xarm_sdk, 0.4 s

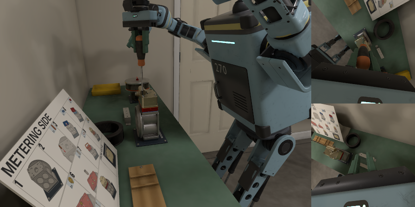R 466 -282 1213, 54 35 -76, 54 -84 0, 20. L 460 22 1216, 1 -1 -100, 72 -69 1, 29. Base. Camera 556 735 1276, -19 -92 -35, -98 21 -3
right.set_servo_cartesian([466.0, -281.7, 1212.8, -179.9, -40.1, 32.6])
right.set_gripper_position(151)
left.set_servo_cartesian([459.7, 21.6, 1215.8, 179.4, 0.2, 46.3])
left.set_gripper_position(223)
base.move(0.0, 0.0, 0.0)

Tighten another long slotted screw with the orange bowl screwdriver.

right.set_servo_cartesian([466.2, -281.7, 1212.5, -179.9, -40.1, 32.5])
left.set_servo_cartesian([453.6, 29.1, 1213.7, 179.5, 0.2, 46.3])
left.set_gripper_position(86)
base.move(0.1, 0.0, 0.0)
